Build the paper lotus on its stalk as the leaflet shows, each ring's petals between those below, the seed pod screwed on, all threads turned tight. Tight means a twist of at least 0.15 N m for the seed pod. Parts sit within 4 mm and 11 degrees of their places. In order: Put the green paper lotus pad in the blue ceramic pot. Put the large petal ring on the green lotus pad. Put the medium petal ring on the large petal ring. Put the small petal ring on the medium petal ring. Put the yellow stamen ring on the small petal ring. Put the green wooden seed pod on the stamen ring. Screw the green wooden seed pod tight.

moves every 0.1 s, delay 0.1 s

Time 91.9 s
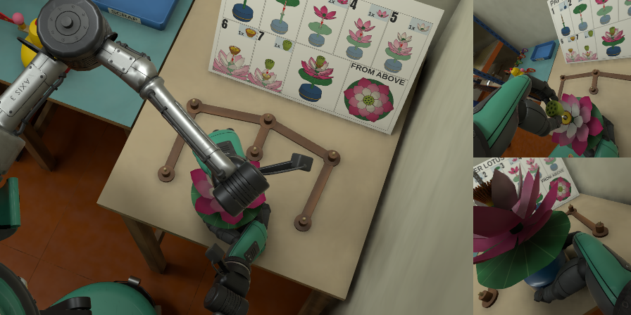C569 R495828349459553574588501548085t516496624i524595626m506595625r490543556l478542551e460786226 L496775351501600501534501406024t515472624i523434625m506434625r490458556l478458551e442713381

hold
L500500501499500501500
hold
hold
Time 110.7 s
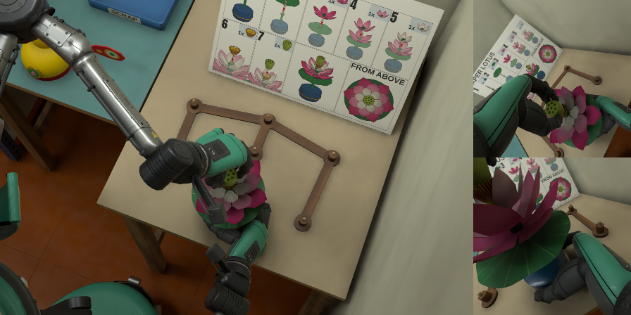C569 R496828349458553574587501549085t516496624i524596626m507596625r490543556l478542551e461786226 L495782351499600500410499457024t516473624i524434625m506434625r490459557l478459552e407721398

L500500501499551499500r500499499
L500500501498548500500t501484495i498508498l500499499
L500501501499546500500
L500500501499545500500
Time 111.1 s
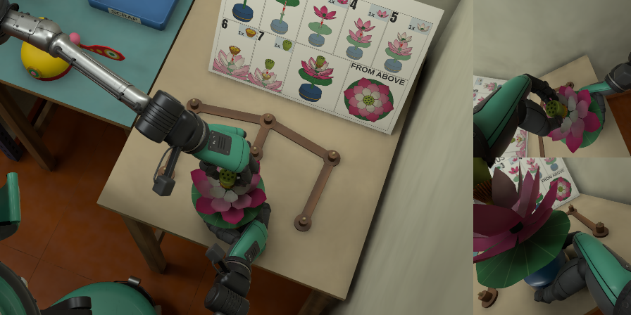C569 R496828349458553574587501549085t516496624i524596626m507596625r490543556l478542551e461786226 L496782351499600501404499527024t516473624i524433625m506434625r490458556l478458551e398726399

R500502500 L500500501499544500500t501482495i499509498m500510497r499499500
L501500501499547501500t501480494i499510497m500511496
Re500499500 L501500501499552501500e533497496
L501500501498557501500t501481494
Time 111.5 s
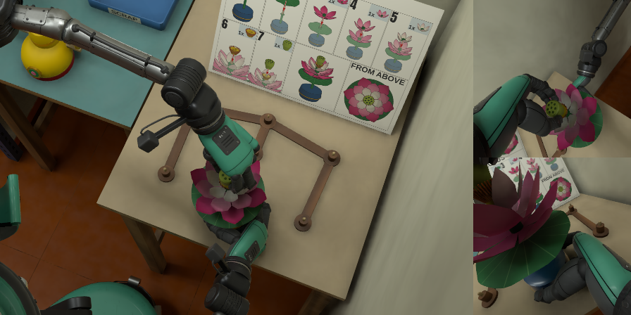C569 R495828349458553574587501549085t516496624i524596626m507596625r490543556l478542551e461786226 L496782352500600502441499581024t516472624i524433625m506433625r490457556l478458551e406725398

L501500500498559501500m500510496
L501500499499561501500e556494483
L501500499500561501500
L501500500500561501500
